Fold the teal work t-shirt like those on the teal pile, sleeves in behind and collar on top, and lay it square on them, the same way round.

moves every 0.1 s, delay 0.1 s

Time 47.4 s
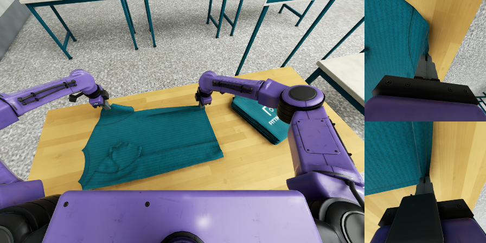C560 R530665369498599511476489596003e583578306 L401651355497599511476489596003e380566276 E500560

R503492489507500502500 L507473465507500502500
R503493488508500502500e523494491 L507474464508500502500
R503494487508500502500 L508478463508500502500
R503496487508500502500 L508484464507500502500
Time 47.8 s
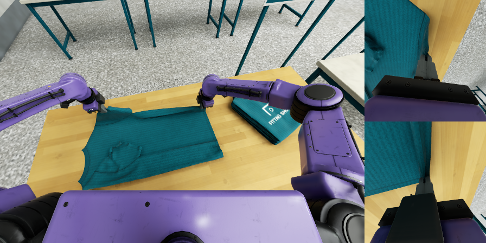C560 R531662365495598519476480595003e590575304 L404642344495598520476480595003e372566262 E500560

R504497488507500502500 L507490465507500502500
R503499489507500502500 L507495467506500502500
R503500490507500502500 L506498470506500502500
R502500491506499502500 L506499472506500502500
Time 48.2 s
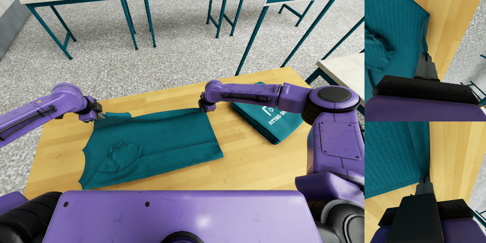C560 R532661361493596528477472593003e597574302 L406639333493596528477471593003e368571248 E500560

R502500492506500502500 L505499475506500501500
R502500493505500501500 L505499478505500501500
R502500493505500501500 L504500481504500501500e500509475
R501500494504500501500 L504500484503500501500
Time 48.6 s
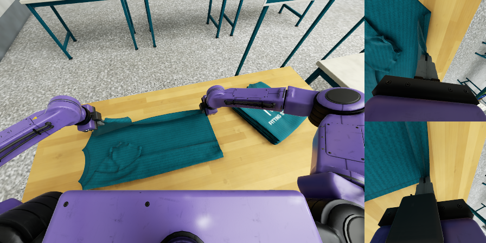C560 R532661359492594534477465591003e600573300 L408639325492594534477465591003e367577237 E500560

L502500489
L502500494
hold
L500501500501500500500
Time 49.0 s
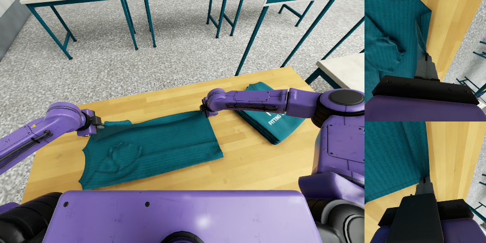C560 R533662357491593536478463590003e602573299 L409639321491593536477463590003e368579232 E500560

hold
hold
hold
hold
